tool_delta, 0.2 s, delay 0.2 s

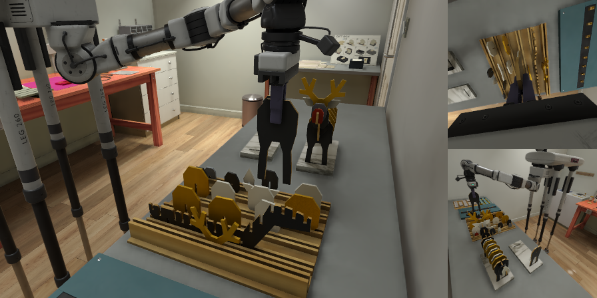R 99 183 554, 0 100 0, -41 -1 -91, 5. Base. Camera 493, -1 41 91, 100 2 0

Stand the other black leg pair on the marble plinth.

R463406520500500499495 B500500500
